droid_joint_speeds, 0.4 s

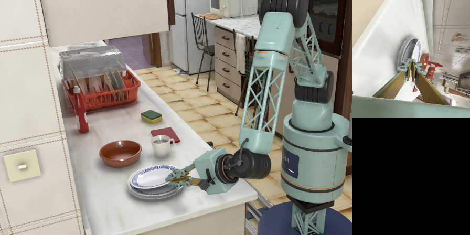R joints -39 46 106 -69 70 -119, 771 219 57, 45 -77 -46, 23 -40 89, 2. Torso joints 16. Camera 1141 1347 814, -30 -86 -41, -93 35 -6

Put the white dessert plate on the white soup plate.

[0.00, 0.01, 0.00, 0.00, 0.00, 0.01, 1.00, 0.000]
